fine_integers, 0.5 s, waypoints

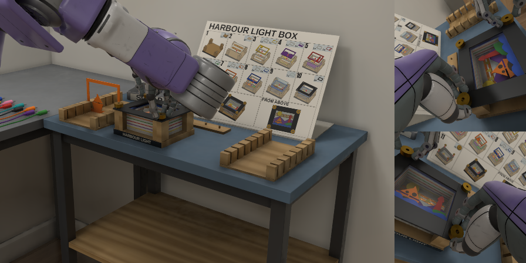R 477 -74 91, 0 1 -100, 99 -12 0, 20, tips 13 28 124, 24 62 125, 6 62 125, -10 40 66. L 595 73 92, 1 -1 -100, -26 97 -1, 19, tips 15 -29 125, 24 -64 126, 6 -62 126, -10 -40 66. Base. Camera -519 -898 503, 77 55 -34, 59 -81 2
47725,-7408,9144,-23444,-20855,-120,1980,1332,2765,12425,2375,6250,12549,615,6239,12458,-983,4036,6562,59534,7343,9170,-4106,31053,-101,1922,1520,-2898,12450,2410,-6398,12570,634,-6242,12554,-988,-4027,6590,0,0,0

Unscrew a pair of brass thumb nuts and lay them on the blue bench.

47732,-7338,9056,-15967,-27083,60,210,1564,3967,12093,2318,5710,12391,615,5786,12342,-982,4041,6091,59440,7312,9159,-13380,28409,-98,232,1603,-3745,12185,2310,-5998,12417,644,-5911,12376,-987,-4032,6119,-1,3,1
